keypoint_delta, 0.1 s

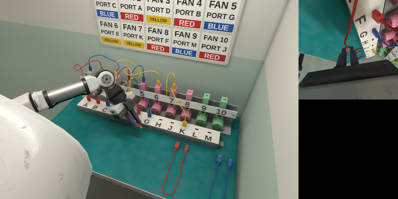R -60 607 564, 50 84 -22, 55 -11 83, 12. Base. Camera 691, -1 65 76, 100 1 0

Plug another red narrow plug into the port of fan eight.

R558436473444529545440530517 B500500500
